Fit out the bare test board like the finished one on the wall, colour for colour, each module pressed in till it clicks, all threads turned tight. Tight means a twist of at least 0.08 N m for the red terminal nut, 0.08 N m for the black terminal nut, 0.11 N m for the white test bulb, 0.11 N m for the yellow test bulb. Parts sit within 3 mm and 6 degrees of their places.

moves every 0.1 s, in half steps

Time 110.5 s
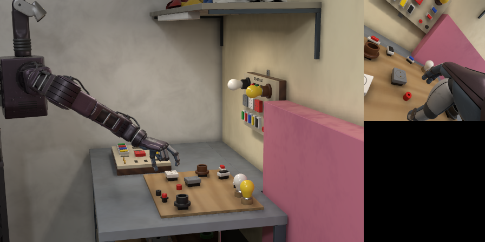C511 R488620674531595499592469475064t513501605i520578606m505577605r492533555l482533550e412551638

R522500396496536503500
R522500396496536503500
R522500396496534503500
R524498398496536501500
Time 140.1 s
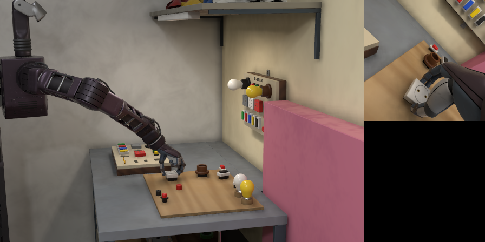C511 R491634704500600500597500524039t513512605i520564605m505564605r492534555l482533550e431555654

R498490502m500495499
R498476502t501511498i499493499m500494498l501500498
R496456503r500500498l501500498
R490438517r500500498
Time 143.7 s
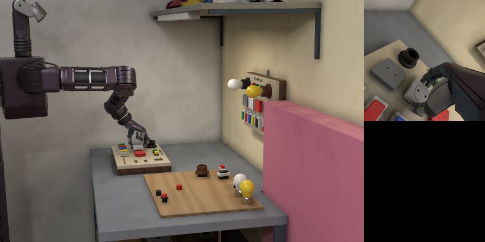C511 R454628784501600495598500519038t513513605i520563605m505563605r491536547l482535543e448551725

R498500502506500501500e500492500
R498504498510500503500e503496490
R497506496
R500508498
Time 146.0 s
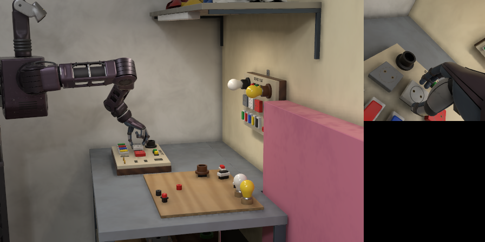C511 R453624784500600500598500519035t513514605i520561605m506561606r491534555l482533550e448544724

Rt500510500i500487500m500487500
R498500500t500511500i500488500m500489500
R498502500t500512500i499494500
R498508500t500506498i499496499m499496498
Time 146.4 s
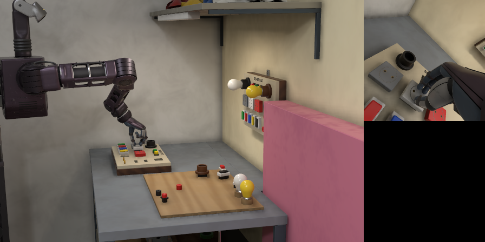C511 R454625783500600500598500519010t513527605i520549606m506549606r491534555l482533550e448544724

R496514501t502520492i498489496m499489495r500500499l500500499
R496520499t500505498i500497499m500498499r500499500l500499500
R494524499t501510497i499495498m500496499r500500499l500500499
R494526497t502516493i498492496m500494497r500500498l500500498
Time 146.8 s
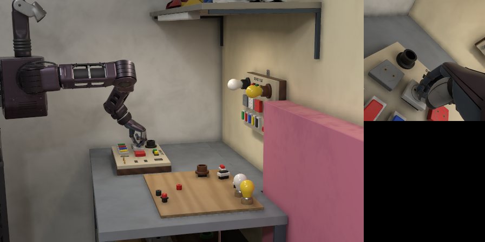C511 R454627783501600500598499519000t514537601i519545604m505544603r491534554l482533549e448546724

R492532497t503520490i498489495m499491495l501500498
R489540495t502516492i498490496m499493496r500500498l501501498
R487546494t502511495i498493498m500496498r500500498l501501498
R485546494t500489504i500505503m501507504r500500502l500500501
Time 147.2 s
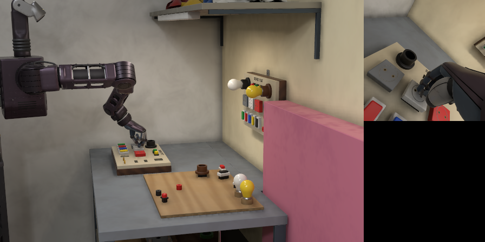C511 R454627783503600502598497519000t513541600i519544603m505541601r492534552l482534546e448547724

R485544494i501505503r500500504l500499502
R489532495i501505503m501507504e497508510
R494520499t499488504i501505503m501508504l500500501e499502506
R496514501t499487505i501505503m501508505l500500501e498504502
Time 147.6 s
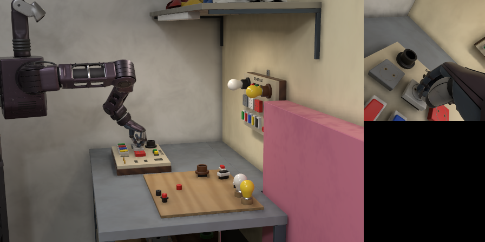C511 R454627783501600501598498519000t514538601i519546604m505545603r492534556l482533549e448546725

R496510501t498486505i501506503m501509505l500500501e500504500
R496510501t498485505
Rt498484504m501508503
Rt498483504
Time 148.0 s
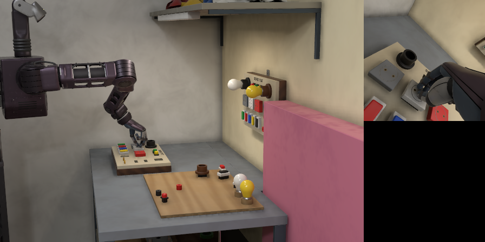C511 R454626783501600500598499519001t513537603i520552607m506549605r492534556l482533550e448546725

R494512499t498482504i500498499
Rt498481504i499497498m500505502
Rt498479504
R498500502500500500500t498479503i500499499m500502501
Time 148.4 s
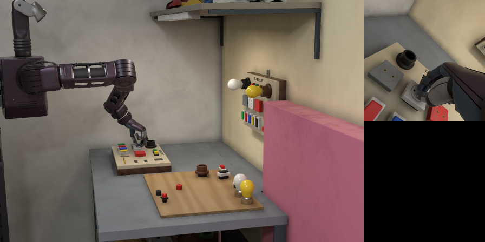C511 R454626783501600500598499519004t513534604i520549605m506553607r492534556l482533550e448545724

Rt498479503m500500501
Rt498481502m500497499
R494506499t499487501m500495498
Rt499491501
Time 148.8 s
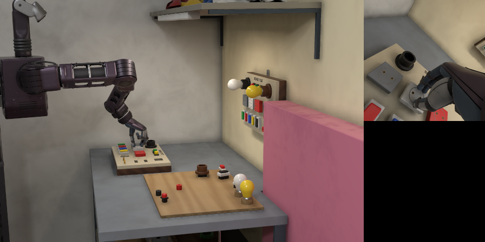C511 R454626784501600501598499519018t512519606i520549605m506550606r492534556l482533550e448545724

Rt499497500m499496498
R492520497t499501500
R487538494498498502500t500504500m499498499
R485546492496498503500t500507499
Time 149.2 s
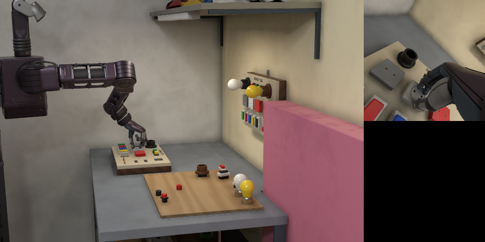C511 R454628783501600501598499519016t511520606i520549605m505547604r492534556l482533550e448547724

R487548494t501507499
R487548494t501508499i500498501m501501501
Rt501509499i499496501
R494540497t501510499
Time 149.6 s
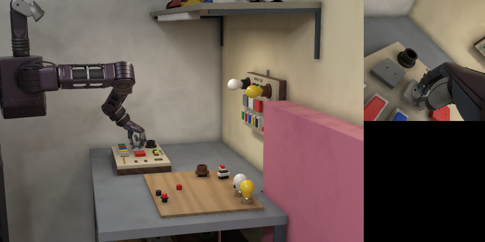C511 R453627783503600502598496519014t511523606i520552606m506548605r492534556l482533550e448548724

R507504505500500500500t502511498i499494499
Rt502512498i499494499
Rt502513497i499494499
R502506502t504517496i500500499
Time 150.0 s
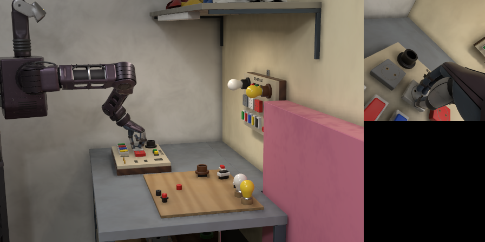C511 R453627783503600502598497519012t510522606i519546605m506548605r492534556l482533550e448548724

R504506501498500500500t504518496i500502500
R504500501t504513496i501508500m499506500
R506478497498504500500t504500497i500519501m500520500
R510458485498510498500t504496496i500518500m499522499e496444503
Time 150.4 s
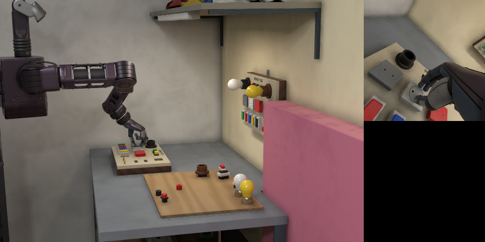C511 R454625783502600501598497517021t514526604i520559606m505561606r492534556l482533550e448547724

R515462449498516500500t501489499m500512500e501438478
R519476415498520500500t499488501m500502500
R522490394500522500500t498491501
R523498390500522500500e508492412
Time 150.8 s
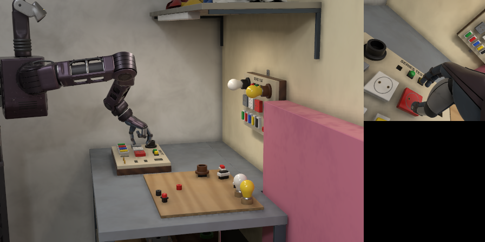C511 R458620765503600500600497503041t513513604i520567605m505567605r492534556l482533550e449538713

R524500392500522500500m500499500e502492413
R524500394498522500500e498492407
R524500396498522500500t500500501e492496408
R524500394500522500500e485494405
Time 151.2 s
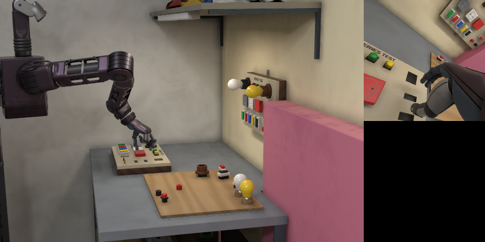C511 R464620742502600500599498487042t513512604i520567605m505567605r492534556l482533550e449537694

R524498394500522500500e478502398
R524498392498522500500
R524500392498522500500
R524500394500522500500
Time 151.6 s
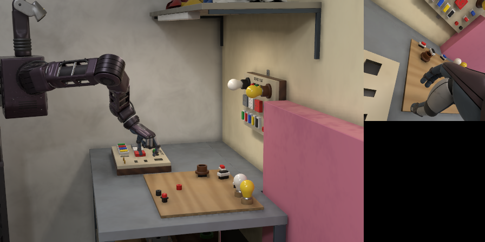C511 R469620720501600500596498472042t513512605i520567605m505567605r492534556l482533550e443538673

R524500394500522500500e449522404
R524498394500522500500e438540403
R524498394498522500500e436540412
R526498392498522500500e435536424
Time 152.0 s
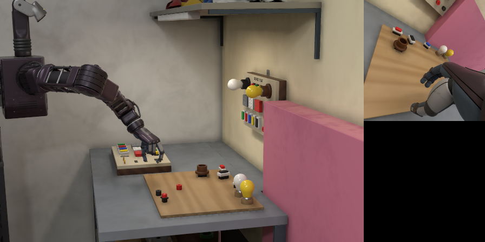C511 R474620697501600499590499457042t513512605i520567605m505567605r492534556l482533550e431544654

R526498396500522500500e441526439
R524500394500522500500e443520451
R524500394500522500500e448514461
R526498394498522500500
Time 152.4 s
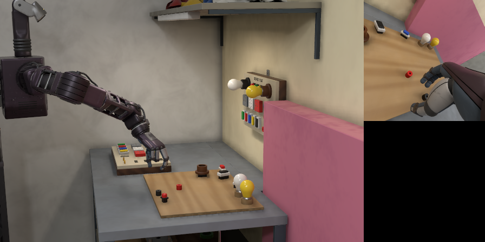C511 R480620675500600500582500443042t513512605i520567605m505567605r492534556l482533550e419548643

R526498394498522500500
R524500396500522500500
R524504398500524500500
R523510402500522498500
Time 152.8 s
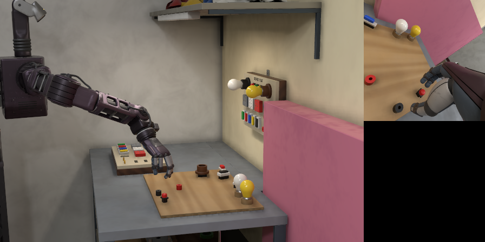C511 R485621653499600500572500431042t513512605i520567605m505567605r492534556l482533550e413550639

R518520423498520498500
R511526448498514500500
R505516477498508500500
hold
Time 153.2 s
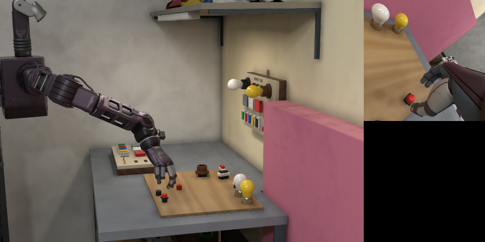C511 R487625643499600499566500425042t513512605i520567605m505567605r492534556l482533550e414550639

R498498502
hold
R500504502t500505500i500495500m500495500
R498516502502500500500
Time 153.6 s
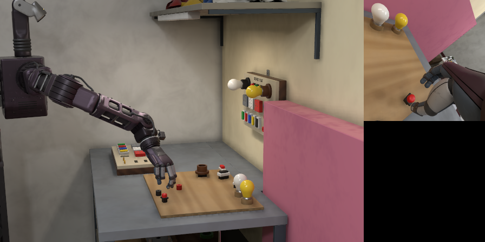C511 R487625643500600499566500425037t513515605i520564605m505564605r492534556l482533550e414550639

R496528503t500505500i500495500m500495500
R496534503t500505500i500495500m500495500
R496534503t500505500i500495500m500495500
R498526502t500505500i500495500m500495500
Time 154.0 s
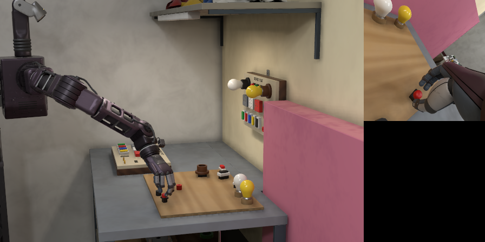C511 R487633643500600500566500425025t513520605i520558605m505558605r492534556l482533550e417551641

R498516502t500506500i500495500m500495500
Rt499505500i500495500m500495500
Rt499506500i500495500m500495500
Rt500506500i500495500m500495500
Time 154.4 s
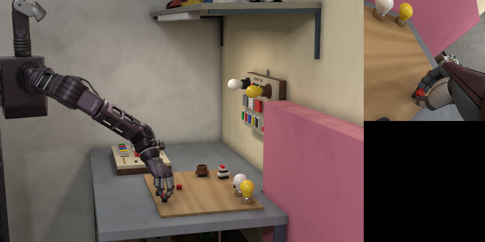C511 R487634643500600500566500425013t512527605i520552605m505552605r492534556l482533550e418552642

Rt500506500i500495500m500495500
Rt500501499i500495500m500499499
Rt501507498i500498499m500497498
Rt501512496i499497498m500496497r500500498l500500499
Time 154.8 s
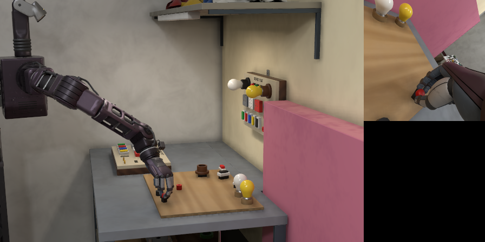C511 R487634643500600500566500425011t512527605i520550606m505551605r492534556l482533550e418552642

R498494502t502515496i499496498m500494498l501500498
R498482502i499495498r500500497
R499460504500496498500t502512496i499494498m499492497l501501498
R498440512500492498500r500500498l501500498
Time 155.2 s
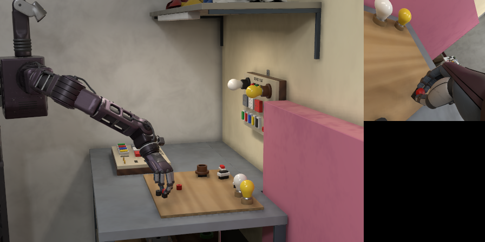C511 R487629643500600500567500426009t513530605i520551605m505552606r492534553l483533547e416551640

R493430539500486500500i499493498r500500498l500500498
R489436568500478500500
R487460595500474500500t501511497r500500498l500500498
R486484609500472500500
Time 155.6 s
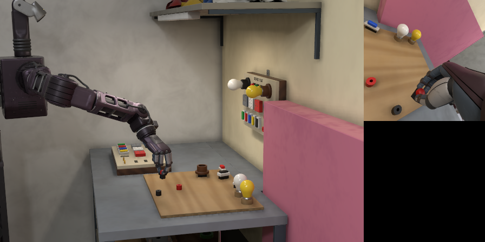C511 R484618658501600500578499437009t513529605i521550605m505550605r492534551l482533545e412550638

R488496617500470500500m500494498r500500498l500501498
R486500617500470500500
R483500615500472500500t501512496m500495498r500501498
R485500615500472500500
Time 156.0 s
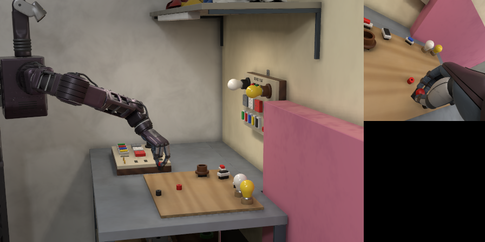C511 R482618682501600500589499455008t513529605i521550605m505550606r492534548l482534543e419549643

R485500615500472502500
R485500615500472502500
R485500615502472500500i498494498r500501499l500501499
R485498615502470500500
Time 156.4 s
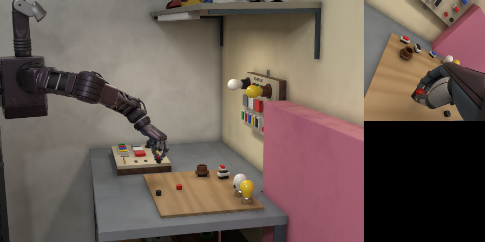C511 R479618706501600500596499474008t513529605i520550605m505550606r492535548l482535543e429550652

R483498615500470500500e551498562
R483498615500472500500e552494572
R485498615500472500500e549494576
R485498615500472500500
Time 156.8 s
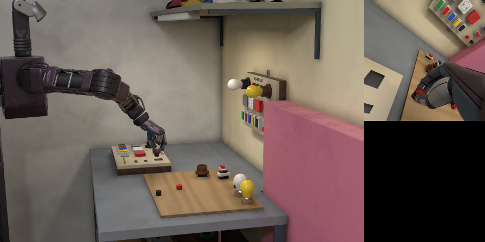C511 R476618729500600500600500494008t513529605i520550605m505550606r492536547l482535542e440549666

R485498613500472500500
R483500615502470500500
R483500615502470500500e527504581
R485498613500472500500e524498586
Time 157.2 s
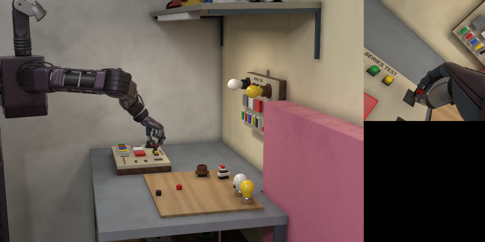C511 R474618753500600500599500515008t513529605i520550605m505550606r492536547l482535542e447550683

R483498615500472500500e520496588
R483500613500472500500t500511496r499501499
R485496609500472500500
R485500599502474498500
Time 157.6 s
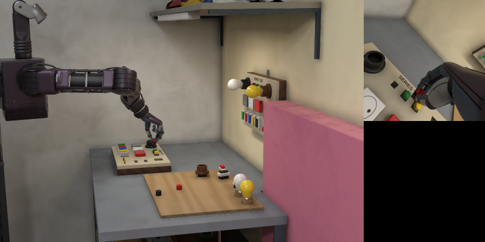C511 R471618776500600499594500534009t512529605i520550605m505550606r491536547l482535542e450550702

R488514576502480498500
R491522554502486500500e496512545
R496518527
hold
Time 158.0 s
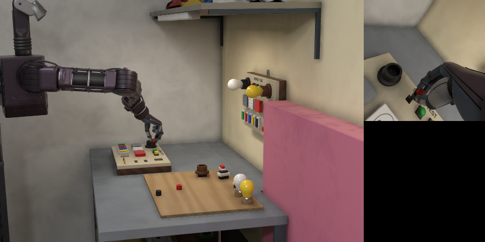C511 R470622786500600500591500542009t512529605i520550605m505550606r491536547l482535542e450552712

hold
hold
hold
R496500501500500498500
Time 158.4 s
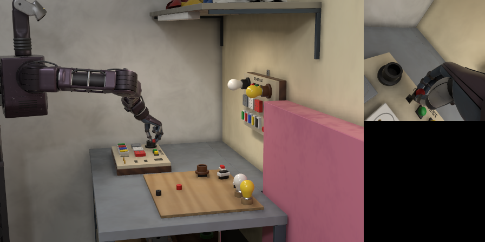C511 R470621785500600500591499542009t512529605i520550605m505550606r491536547l482535542e450553711

R496508501501504496500
R494518499505508493500
R494520499505508493500
R496518501
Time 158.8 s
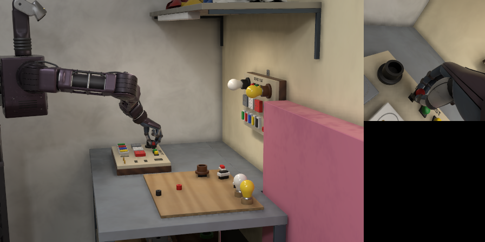C511 R469625785504600503592495538009t512529605i520550605m505550606r491536547l482535542e450556712

R496514503
R496512503
R498510500
R498510500
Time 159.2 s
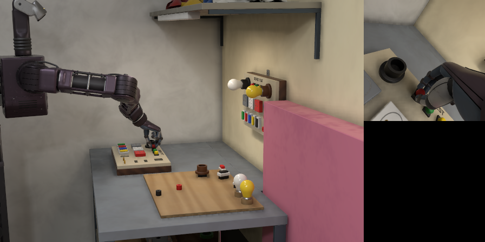C511 R469627785505600503592495538009t512529605i520550605m505550605r491536547l482535542e449558712

R498508500
hold
hold
R496512499
R494522497
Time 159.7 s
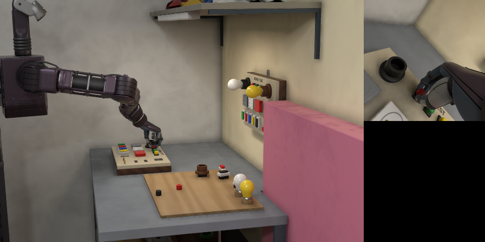C511 R470628785505600503592494538009t512529605i520550605m505550605r491536547l482535542e449559712

R494530497
R491534495
R491540493
R491540493
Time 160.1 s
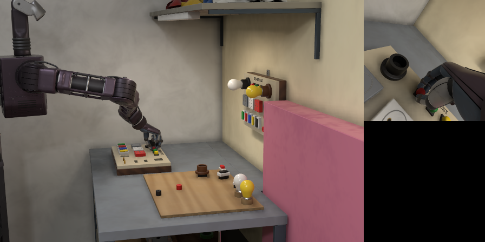C511 R469630785507600504592492538008t512530604i520551605m505551605r491536547l482535542e449561712

R491542493
R491540493
R494526497
R496512499
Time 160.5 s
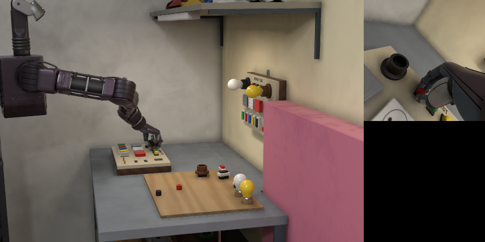C511 R469630785507600505592492537008t513530604i520552605m505552605r491536547l482535542e449561712

R498506500
R498500500
Rt501511497i499494498
hold
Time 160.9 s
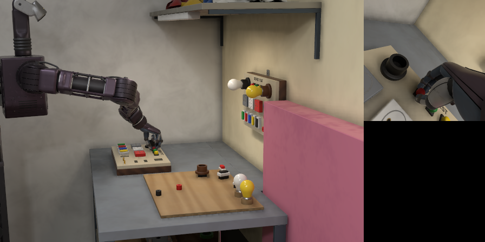C511 R469630785505600503592494538008t513530604i520551605m505551605r491536547l482535542e449561712

hold
R496500501t500506498i500497499m500497499
R496498501t500500499i500499500m500499500
R496496501t500498500i500502500m500502500
R498490498t500496500i499504500m500504500
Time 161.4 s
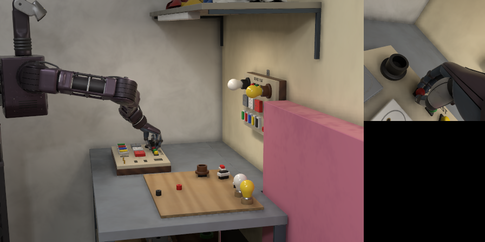C511 R469630785504600503593495538012t513528604i520553606m505553606r491536547l482535542e449560712

R497468494498504500500t500489500i500510499m500510499r500500501l500500501
R500450482498510500500t500483500i500517499m500516499r501497503l500499503
R503458447498516500500i500512500m500512500r500499504l501498505
R508478410498522500500r500498504l500499503e503482431
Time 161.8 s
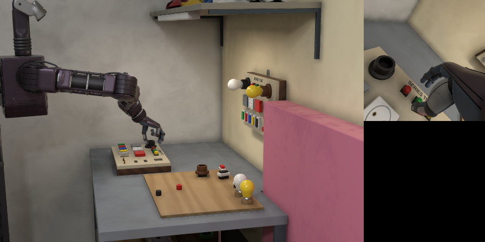C511 R470622777504600501595495530042t513512605i520568605m505567605r492534550l482533546e450556707

R509492390498524500500r500500505e499476421
R509498386500524500500l500500501e495468420
R509498386500524502500e488478415
R509498388500526502500r500500502l501500501e482488410
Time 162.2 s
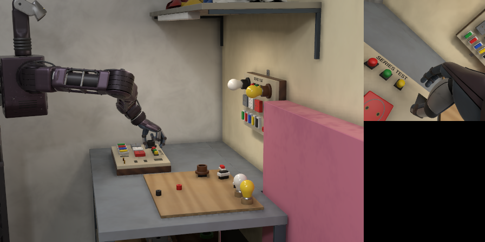C511 R472621753504600501599496513045t512511604i520568605m505568605r492534554l482533547e449551690

R511500386498526502500l500500501e476492412
R511500386498524500500l500500501
R509500388500524500500l500500501
R509498386500524502500l500500501
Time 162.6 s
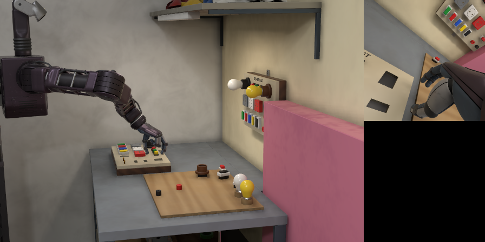C511 R474621729503600501600497495045t512510604i520568605m505568605r492534556l482533548e442550671

R509498386498524502500e453494420
R511498388498524502500
R511500388498526500500l501500501
R511500388500526500500
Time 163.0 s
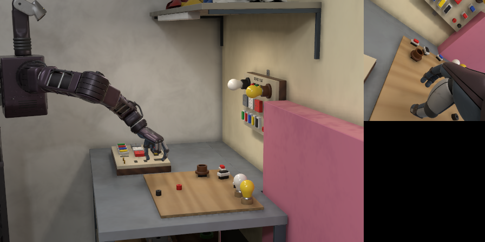C511 R477621706502600500597498477045t512510604i520568605m505568605r492534556l482533549e432550655

R511498388500524500500
R511498386500524502500l500499501
R509500388498524502500
R509500388498524500500
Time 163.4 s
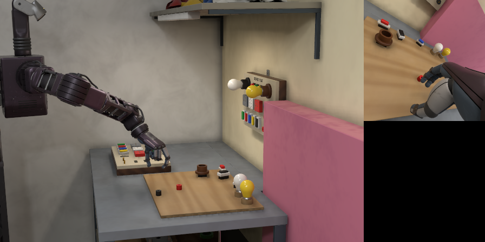C511 R479621682501600500592499461045t512510604i520568605m505568605r492534556l482533550e419550643

R512506391498524500500
R510516396500524500500
R507526418500520500500
R505532445500516500500
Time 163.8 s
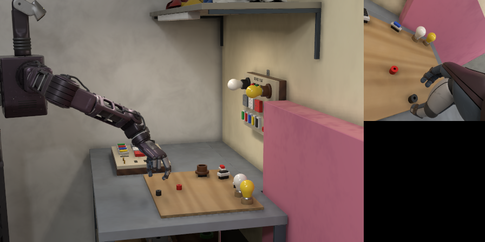C511 R481625662500600500585500447045t512510604i520568605m505568605r492534556l482532551e412550638

R502522473
hold
hold
hold
R498514502500502500500t500505500i500495500m500495500e504514501
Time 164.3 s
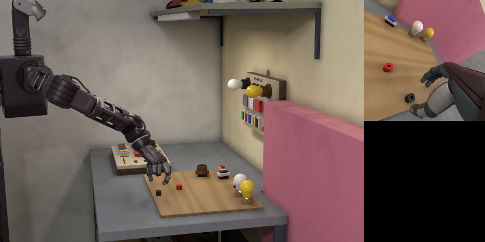C511 R481627660500600500584500445045t512510604i520568605m505568605r492534556l482532551e412551638

R499530504
R501538504t500505500i500495500m500495500
R500536502t500504500i500495500m500495500
R498530502498500500500t500504500i500495500m501495500
